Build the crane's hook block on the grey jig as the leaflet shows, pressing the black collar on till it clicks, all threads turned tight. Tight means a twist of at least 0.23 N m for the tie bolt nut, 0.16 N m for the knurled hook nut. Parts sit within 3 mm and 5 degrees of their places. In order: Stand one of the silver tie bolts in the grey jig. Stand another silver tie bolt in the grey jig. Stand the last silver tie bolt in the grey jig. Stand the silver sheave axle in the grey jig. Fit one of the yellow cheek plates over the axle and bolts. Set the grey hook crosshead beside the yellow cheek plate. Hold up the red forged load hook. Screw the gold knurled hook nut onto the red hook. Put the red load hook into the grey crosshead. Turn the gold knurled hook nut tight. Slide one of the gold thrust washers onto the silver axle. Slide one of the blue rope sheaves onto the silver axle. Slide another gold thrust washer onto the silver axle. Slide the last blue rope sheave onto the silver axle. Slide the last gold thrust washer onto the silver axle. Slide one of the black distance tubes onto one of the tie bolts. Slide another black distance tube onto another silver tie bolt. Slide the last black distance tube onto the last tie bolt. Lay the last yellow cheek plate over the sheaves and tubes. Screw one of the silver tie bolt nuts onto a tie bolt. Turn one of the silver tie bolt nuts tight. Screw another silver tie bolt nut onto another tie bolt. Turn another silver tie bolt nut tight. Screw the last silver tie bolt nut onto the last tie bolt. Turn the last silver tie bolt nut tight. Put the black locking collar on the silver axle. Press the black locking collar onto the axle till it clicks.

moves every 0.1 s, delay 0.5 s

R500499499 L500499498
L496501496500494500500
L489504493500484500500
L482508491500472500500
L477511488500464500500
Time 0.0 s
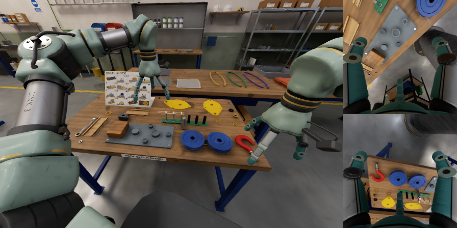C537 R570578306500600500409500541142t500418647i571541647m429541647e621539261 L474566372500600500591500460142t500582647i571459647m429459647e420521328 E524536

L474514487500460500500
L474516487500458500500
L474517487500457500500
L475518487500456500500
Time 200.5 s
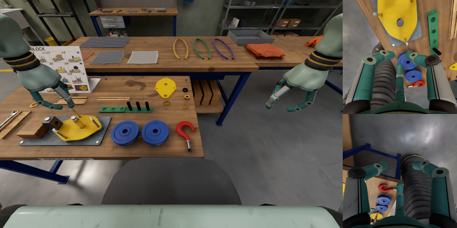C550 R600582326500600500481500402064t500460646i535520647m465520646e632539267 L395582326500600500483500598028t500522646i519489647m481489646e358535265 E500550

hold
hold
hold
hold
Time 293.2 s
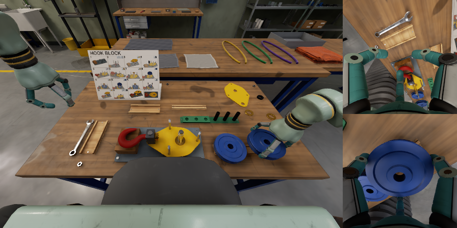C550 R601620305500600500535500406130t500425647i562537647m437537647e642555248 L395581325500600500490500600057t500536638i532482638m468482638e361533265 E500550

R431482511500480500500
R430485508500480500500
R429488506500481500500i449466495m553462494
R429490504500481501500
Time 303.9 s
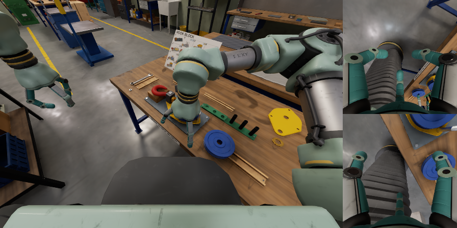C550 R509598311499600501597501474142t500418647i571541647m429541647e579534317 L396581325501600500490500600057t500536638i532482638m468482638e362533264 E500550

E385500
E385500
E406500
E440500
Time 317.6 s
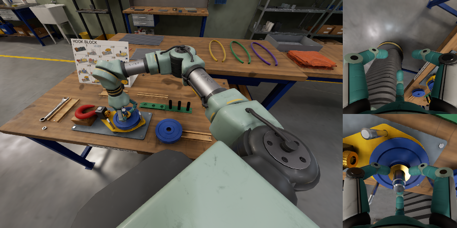C550 R439621343500600500592500461042t500469633i525514633m476514633e509554351 L358581244501600500432500573057t500536638i532482638m468482638e368533174 E463550

R501497500t500501500i499500500m501500500
Rt500498502i501501500m499501500
R501495500t500498503i503502500m497502500
R502491499t500495505i504502500m496502500
R502483499i507504505m494504505
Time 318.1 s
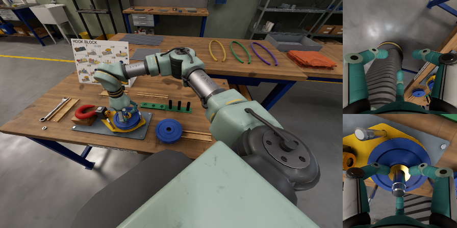C550 R439622343500600500592500461042t500469633i525514633m476514633e509555351 L358581244501600500432500573057t500536638i532482638m468482638e368533174 E463550

R502470499t500498501i505503505m495503505
R501457500t500500499
R502453499t500493507i508505510m491505510
R504456499500499500500t500482509i515508509m485508509
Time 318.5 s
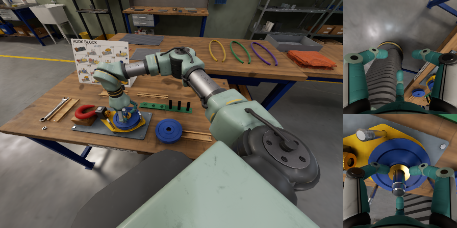C550 R439622343500600500592500461046t500467636i526515633m474515633e509555351 L358581244500600500432500573057t500536638i532482638m468482638e368533174 E463550

R508465497500497500500t500475507i520511506m480511506
R513473496500495500500t500473502i522512501m478512501
R521481494500494500500t500473500i523513500m477513500
R527486493500493500500t500482501i519511500m481511500
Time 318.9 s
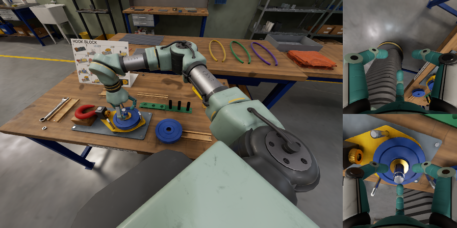C550 R439613343500600500592500461057t500464638i532519638m468519638e509550351 L358581244501600500432500573057t500536638i532482638m468482638e368533174 E463550

R534491491500493500500t500489500
R539494489500492500500t500495500
R544499488500491500500t500497499
R547501487500490500500t500499499
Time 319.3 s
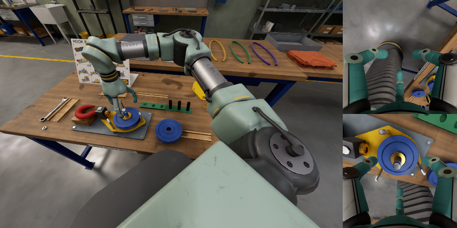C550 R441602342499600500593501464114t500435647i556532647m444532647e511542350 L358581244501600500432500573057t500536638i532482638m468482638e368533174 E463550

R549505487500489499500
R550508486500488499500
R551511486500488499500
R551514486499488500500
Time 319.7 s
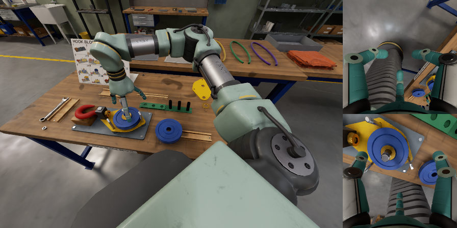C550 R451599339499600500596501471142t500418647i571541647m429541647e519540352 L358581244501600500432500573057t500536638i532482638m468482638e368533174 E463550

R550517486499488500500
R549519486499489500500
R545522487500489500500
R541523488500490500500
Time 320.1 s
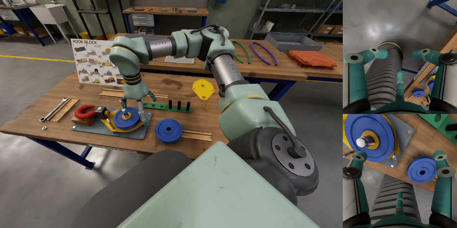C550 R466601335500600501599500483142t500418646i571541647m429541647e532540354 L358581244501600500432500573057t500536638i532482638m468482638e368533174 E463550

R536525490500490500500
R530526491500491500500
R523528493500492499500
R516526495500493499500
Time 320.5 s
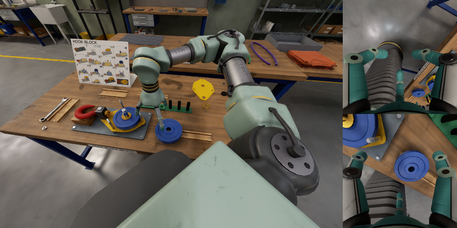C550 R481607331499600500600501496142t500418646i571541647m429541647e546543355 L358581244501600500432500573057t500536638i532482638m468482638e368533174 E463550

R510519497
R505510498500497500500
hold
hold
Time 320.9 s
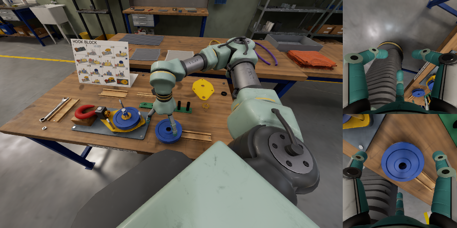C550 R492615328499600500600501507142t500418646i571541647m429541647e556548354 L358581244500600500432500573057t500536638i532482638m468482638e368533174 E463550

hold
R501507499
R501516499
R500523499
